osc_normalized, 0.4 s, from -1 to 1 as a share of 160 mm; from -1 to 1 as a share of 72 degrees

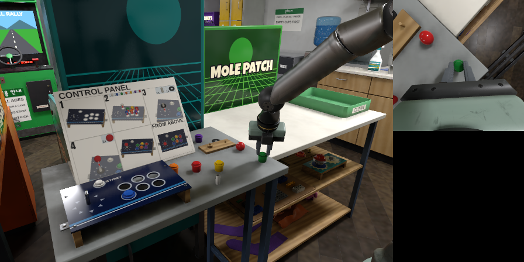R 541 -146 42, 27 -25 -93, -67 -74 0, 23. Base. Camera -17 490 456, 78 -50 -38, -54 -84 -1

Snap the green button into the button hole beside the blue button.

[0.002, 0.006, 0.063, 0.000, 0.000, 0.000, 1.00, 0.000, 0.000, 0.000]
